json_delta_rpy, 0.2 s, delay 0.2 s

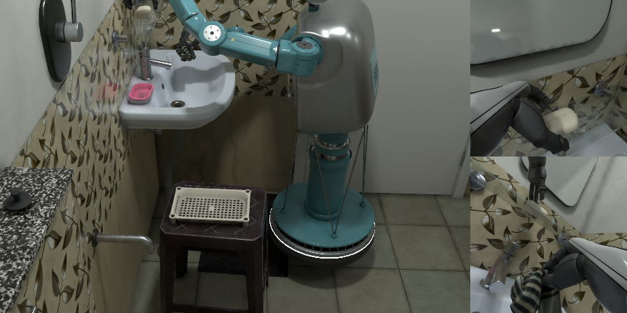R 648 -35 945, 74 19 -65, 67 -17 72, 0, tips 12 37 125, 22 48 125, 3 50 127. L 751 77 1133, 20 -51 -84, -96 -26 -7, 77, tips 15 -1 125, 21 -93 125, 4 -93 125. Base. Camera -178 1879 1849, 24 -78 -58, -95 -30 1

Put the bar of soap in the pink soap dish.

{"left": {"position": {"x": 2.3, "y": -3.5, "z": -10.0}, "rotation": {"roll": 0.0, "pitch": 0.0, "yaw": 0.5}}}
